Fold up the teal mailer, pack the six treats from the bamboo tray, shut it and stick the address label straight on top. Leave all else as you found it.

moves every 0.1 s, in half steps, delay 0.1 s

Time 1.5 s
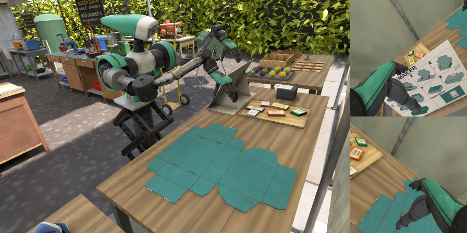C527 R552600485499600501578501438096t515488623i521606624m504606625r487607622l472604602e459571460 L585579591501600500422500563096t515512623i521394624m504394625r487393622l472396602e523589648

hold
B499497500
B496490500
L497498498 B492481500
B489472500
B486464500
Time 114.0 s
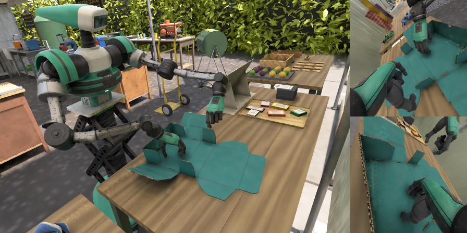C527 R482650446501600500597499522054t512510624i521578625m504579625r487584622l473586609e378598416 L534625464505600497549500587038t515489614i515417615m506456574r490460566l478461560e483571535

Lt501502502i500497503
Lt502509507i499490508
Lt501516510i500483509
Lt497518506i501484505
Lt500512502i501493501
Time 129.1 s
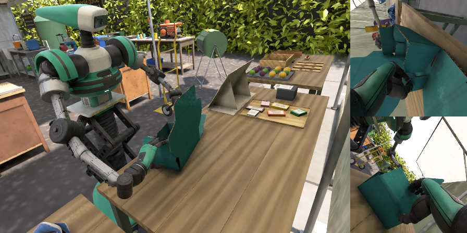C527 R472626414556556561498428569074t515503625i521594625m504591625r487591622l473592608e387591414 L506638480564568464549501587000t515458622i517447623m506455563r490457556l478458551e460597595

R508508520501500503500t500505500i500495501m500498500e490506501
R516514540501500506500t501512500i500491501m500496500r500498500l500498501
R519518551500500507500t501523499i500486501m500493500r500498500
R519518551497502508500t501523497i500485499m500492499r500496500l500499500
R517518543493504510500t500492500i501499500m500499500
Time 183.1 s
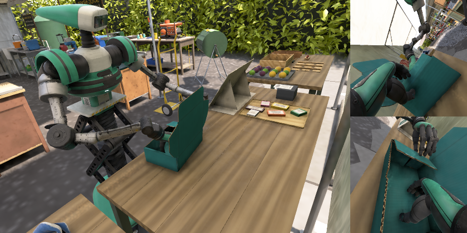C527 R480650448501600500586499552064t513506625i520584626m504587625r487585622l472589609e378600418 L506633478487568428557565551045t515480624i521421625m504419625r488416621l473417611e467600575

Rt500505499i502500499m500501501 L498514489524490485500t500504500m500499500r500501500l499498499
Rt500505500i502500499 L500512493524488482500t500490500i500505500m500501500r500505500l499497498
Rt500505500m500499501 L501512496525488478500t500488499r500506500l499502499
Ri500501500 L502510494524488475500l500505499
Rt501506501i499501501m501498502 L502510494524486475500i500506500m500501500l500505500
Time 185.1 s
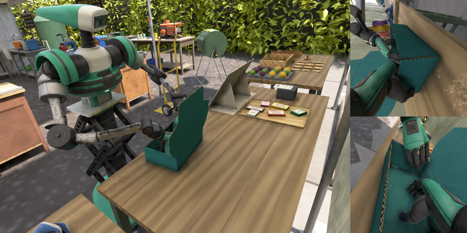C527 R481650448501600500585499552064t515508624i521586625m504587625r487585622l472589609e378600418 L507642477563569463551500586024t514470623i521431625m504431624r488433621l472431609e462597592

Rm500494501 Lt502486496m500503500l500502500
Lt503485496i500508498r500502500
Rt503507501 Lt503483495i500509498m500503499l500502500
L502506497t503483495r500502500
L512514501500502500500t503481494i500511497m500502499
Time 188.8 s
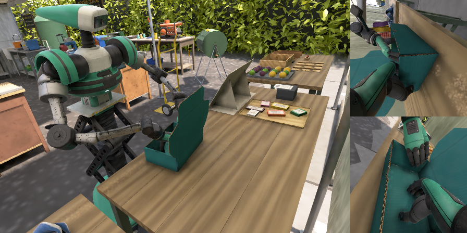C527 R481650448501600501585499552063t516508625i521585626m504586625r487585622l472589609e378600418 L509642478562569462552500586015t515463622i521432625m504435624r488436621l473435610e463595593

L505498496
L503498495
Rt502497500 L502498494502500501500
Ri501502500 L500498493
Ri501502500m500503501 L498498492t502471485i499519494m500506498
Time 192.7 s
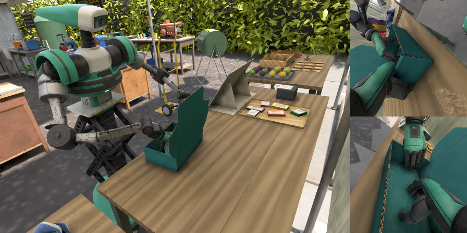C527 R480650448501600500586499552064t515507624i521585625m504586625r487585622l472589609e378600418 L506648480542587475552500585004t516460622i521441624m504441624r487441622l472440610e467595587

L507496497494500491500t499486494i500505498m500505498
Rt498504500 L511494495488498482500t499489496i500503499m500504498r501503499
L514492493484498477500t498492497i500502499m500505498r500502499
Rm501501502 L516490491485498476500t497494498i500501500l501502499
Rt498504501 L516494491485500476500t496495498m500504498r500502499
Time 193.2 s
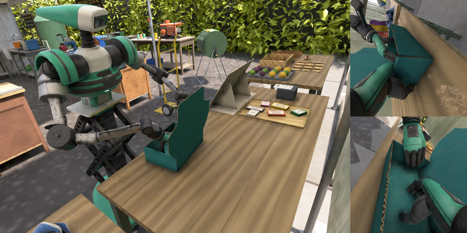C527 R480650448501600500586499552063t515508624i521586625m504587625r487585622l472589609e378600418 L508647479554577467552500585006t517461623i521441624m504441625r488440621l473440609e465595590

Rm501500502 L516498491487500477500t496496499i499500500m500503499r500501499l500501500
L513506495491498484500i500499500l499499500
L508518498t498494498
Ri499500500 L507528500t499494498i500501500r500499500l500501500
Rt498502500m502499501 L507534500l500501500
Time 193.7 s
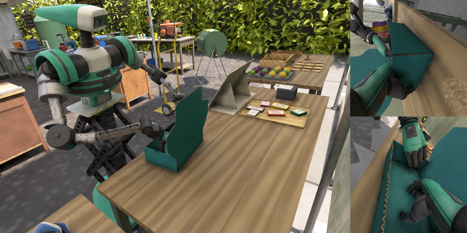C527 R480650448502600500586498552062t515509625i521585625m503587626r487585622l472589609e378600418 L510645478562569462552501586007t514463623i521440624m504441625r488441621l473440609e463596591

L507534500t502494499
Rm502498500
Rt499501500
Rt500501500m502498500
hold
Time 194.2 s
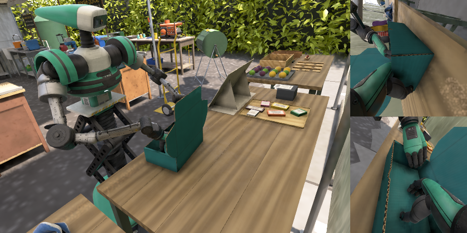C527 R480650448501600500586499552062t514509625i521585625m504587625r487585622l472589609e378600419 L510646478561570463551501586007t513463624i521441624m504442625r488440621l473441609e463596591

Rt501500500m501498501
Lt503490496i500502499
Ri501501500 L506532502t504478491i500508497m500506498r500501500l500501500
Rm500498500 L506534502t506466482i499515494m500510496r500503499l500502500
hold
Rt502500500 L506534502t504475488i500509496m501507497
Rm500497501 Lt502491497i501503499m501502499r501500500l501500500
Ri500499500 Lt501500500i501500500m501500500r500499500l500499500
Rt503499500 Lt500501500i500499500m500499500r500498500
Ri499500500 Lt500501500i500498500m500498500r500498500l500498500
hold
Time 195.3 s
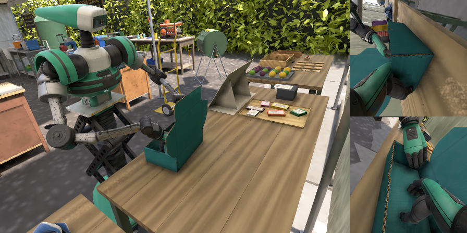C527 R480650449502600500585499552062t514508624i521585625m504586625r487585622l472589609e378600419 L510646477561570463551501586008t513464624i521442624m504441625r488440621l472441609e463597590

Lt501501500i500497500m500498500r500498500l500497500
Rt504500501 Lt501501500i500499500m500498500
Li500501500
Rt504499501i501500500 L507534504i500502500
Lt500502500i500501500m500498500r500498500l500498500
Lt500504500i500496501m500496500r500497501l500494500
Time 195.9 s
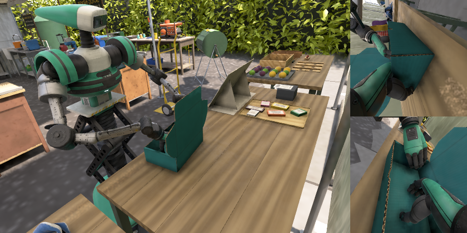C527 R480650449501600500585499552062t514509624i521586625m504586625r487585622l472589609e378600419 L510646477561570463551501586012t514466624i521441624m504439625r488437621l473437610e463597590

Rt504499500 Lt501505500i500495501
Li500495501
Rt505498500m499497500 Li500497501m500499501r500499500
Li500498501
Lt500501501
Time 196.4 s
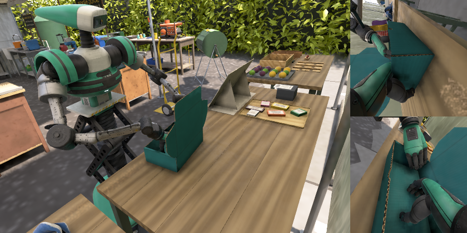C527 R480650449501600500585499553063t514508624i521585625m504586625r487585622l472589609e378600419 L510646477561571464551501586023t514472624i521435625m504434626r488434621l473431610e463597590

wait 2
Rt506498500 L507526504t501502500i500497500m500498500r500498500l500498500
Rt506498501 L507520504i500498500
L508512503t500505500i500495500m500495500r500495500l500495500
Rt506499501i499500501 L507504504t500502500i500499500m500498500r500498500l500499500
L505486503t500506500i500494500m500494500r500494500l500495500
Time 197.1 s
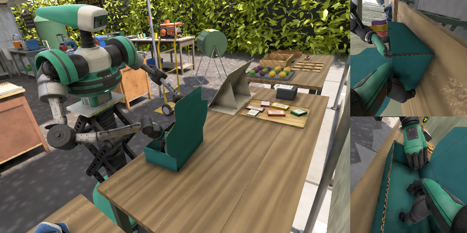C527 R480650449501600500585499553062t515508625i521585625m504584625r487585622l472589609e379600419 L510646477561570464551500586030t515476625i521431626m504431626r488430621l473428610e463597591

Rm500499501 L504466501499502497500t500502500i500498500m500499500r500499500l500499500
Ri499501500m500500501 L500450500503502507500t500506500i500494500m500495500r500495500l500494500
L496444502508502517500t500502500i500499500m500499500r500499500l500498500
Rm500501500 L496446502513502523500t500504500i500496500m500495500r500495500l500496500
R495514497m500502500 L498452503517500528500t500501500i500499500m500498500r500498500l500499500
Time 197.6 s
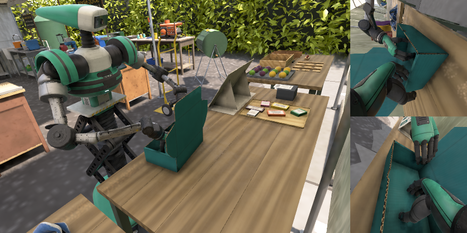C527 R480650449501600501585499553062t516507625i521585626m504584625r487585622l472589609e378600418 L509633479554577467552500585041t515481625i521425626m504425626r488425622l473423610e468592591

R495478497t504500499i499501499 L495460514516494530500t500504500i500496500m500496500r500496500l500496500
R495434497 L494468527513490531500t500502500i500499500m500499500r500499500l500499500
R498398499t498501500i501500500 L491476542510484528500t500505500i500495500m500495500r500495500l500495500
R491398496t496499500i501501500m500501500r500502500 L490484554509478526500t500502500i500498500m500499500r500498500l500499500
R471422475500502500500 L490492561508476524500t500506500i500494500m500495500r500495500l500495499
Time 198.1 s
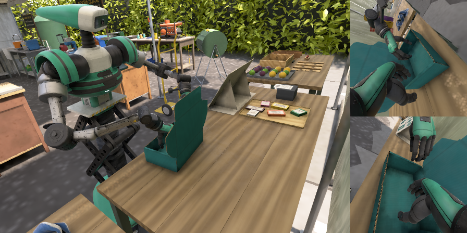C527 R479632448500600500585500552064t517508624i521586625m504585625r487586622l472589609e379596414 L507625488534592482541503591051t515486625i521420626m504420626r488420622l473417610e471586594

R448450453i500502500m500502500r500502500l500501500 L491492559508474524500t500502500i500498500m500499500r500499500l500499499
R432474437t499499500i500501500 L491492557508474524500t500506500i500495500m500494500r500495500l500495500
R424488430501502503500t499498500i500502500m500502500r500502500l500502499 L491492557508476524500t500502500i500498500m500498500r500498500l500498500
R423494429e413460465 L493492558508476524500t500506500i500495500m500494500r500494500l500498500
R422494430500502500500t500498500i500502500m500502500r500502500l500502499 L494492559508476524500t500502500i500498500m500498500r500497500l500498500
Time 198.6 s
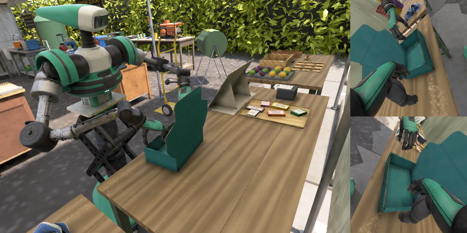C527 R463624433500600500586500551068t515506624i521588625m504588625r487589622l472590609e364591407 L504623503517598493520503598060t515491625i521416626m504416626r488415622l473413609e468579604

R423492431500504500500 L493492560507476526500t500506500i500494500m500494500r500494500l500496499
R423492431t500498500i500502500m500502500r500502500 L494492556508478524500i500496500
R424494430501502503500m500502500 L497494534504486515500l500497499
R428496435
R456496458
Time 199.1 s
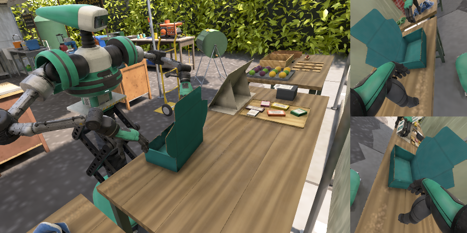C527 R442622415500600500588500548072t515504624i521590625m504590625r487591622l472591608e340574401 L502621516500600499502501600073t514497625i521410626m504409626r488409622l473410609e465568613

L500502500
hold
hold
hold
hold
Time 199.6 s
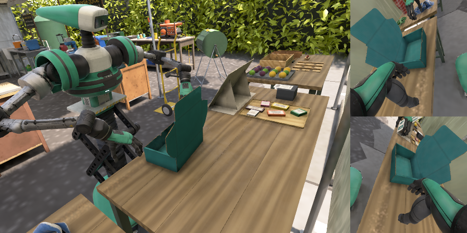C527 R439622411500600500588500548073t515503624i521591625m504591625r487591622l472591608e335568400 L502622516500600500502500600073t514497625i521410626m504409626r488409622l473407608e465568613

R497500501 L497498501
R496500502 L496498502
hold
hold
hold
R468496479500508500500t500499500 L485502476502488501500i500499500r500502500l500502501
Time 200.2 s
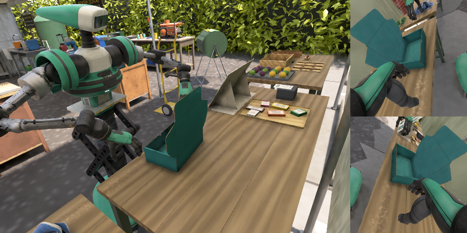C527 R438622412500600500588500548073t515503624i521591625m504591625r487591622l472591608e335567400 L502621516500600500502500600073t514497625i521410626m504409626r488409622l473407608e465567613

R438494460500514500500l501499500 L469502450502476501500t501491500i500504500m500502499r500503500l500503501
R423492453501516498500i500501500m500501500r500501500l501500500e468314505 L456498437501470498500t501499500i500502500l500502501
R421492449501518498500e484330520 L454500433501468498500t501494500i500503500m500502500l500501500
R416490439500522500500t500499500 L455500431500466500500t500500499i500501500m500502501r500502500l500502500
R413492439501522503500l500501500 L456500429500464500500t500493500i500503500m500502500r500502500
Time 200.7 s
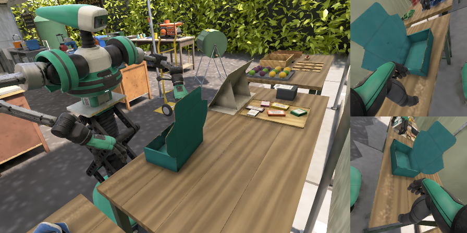C527 R420620400501600500593500536074t515503624i521591625m504592625r487592622l473592608e326528404 L492622502499600501478499597066t515492625i521412626m504411625r488412622l473411609e467579605

R413490439502522501500i500501500r500501500l499501500 L454500428498464499500t500482498i500510499m500507499r500504500l499501499
R412492441502522501500l499502499 L453500427498466499500t500499500i500503500m500504500l499499499
R412492441500522500500t500499500m500501500 L454500428501466498500t500498500i500502500m500503500r500503500l499500499
R412492441500520500500e450498541 L454500428501464498500t500508500i500499500r500502500l499498499
R413492444502520501500t500499500i500501500r500501500e453510538 L454500428500464500500t500502500i500502500m500503500r500503500l499500498
